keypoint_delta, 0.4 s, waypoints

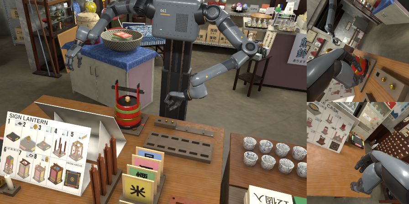R -467 661 1499, 0 100 0, -60 0 -80, 38, tips 17 19 123, 26 74 125, 6 74 124, -13 40 67. L 119 795 1269, -46 88 -10, 72 31 -62, 0, tips 18 -35 122, 24 -57 123, 6 -44 74, -13 -40 66. Base. Camera 938, 2 51 86, 100 -4 0

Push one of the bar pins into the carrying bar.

R499500500503500504498500497t500500500i500499500m500500500r500500499 L552581504454470485456467506t500505501i500494502m500500502r500500500 B500500500
